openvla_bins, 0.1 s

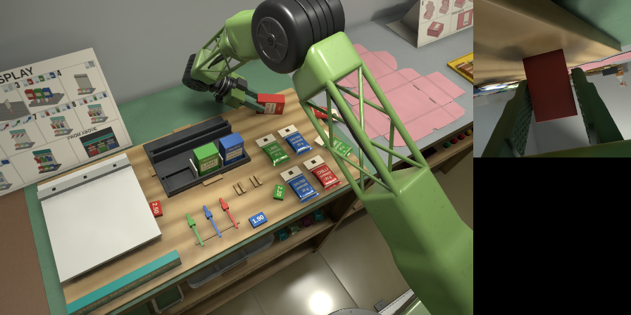R 89 -181 1062, 84 32 44, 1 -82 57, 42. Base. Camera 806, 5 -57 -82

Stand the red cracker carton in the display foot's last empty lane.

128 128 128 128 128 128 76 128 128 128
